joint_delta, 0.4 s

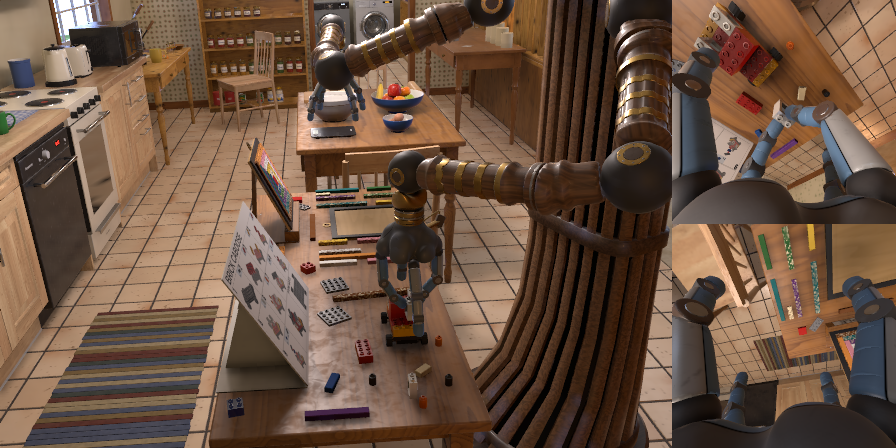R joints 29 66 79 95 -66 -102 -129, 259 -852 1074, 0 0 -100, 98 18 0, 195, tips 0 -110 179, 109 0 179, 0 109 179, -109 0 179. L joints 52 65 -108 113 59 -85 46, 556 170 914, 0 1 -100, -93 36 0, 10, tips 0 16 178, 116 0 177, 0 -14 178, -116 0 176. Torso joints 482. Base. Camera 1150 1199 1598, -36 -85 -39, -91 41 -4

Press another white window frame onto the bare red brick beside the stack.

R499499501501501501500500t500500500i500500500m500500500r500500500 L458474481544470478570490t500488493i500500500m500518489r500500500 T501 B500500500
